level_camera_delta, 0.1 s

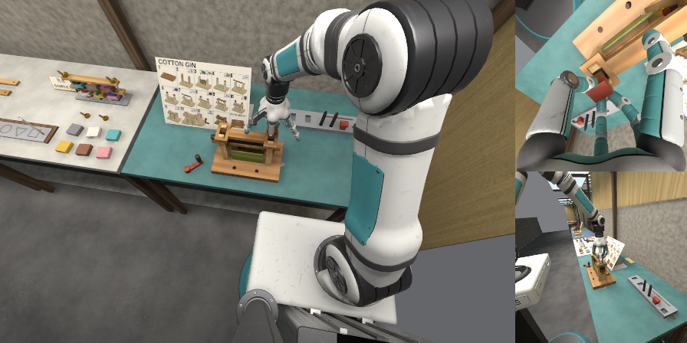R 55 666 496, 0 100 -1, 16 1 99, 25, tips 0 -21 146, 89 -29 145, 11 17 145, -11 16 146, -98 -32 142. Base. Camera 1723, 0 90 43, 100 0 0

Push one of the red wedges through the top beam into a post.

R500508500498500499485t500531478i500500500m502475488r499473487l498499498 B500500500
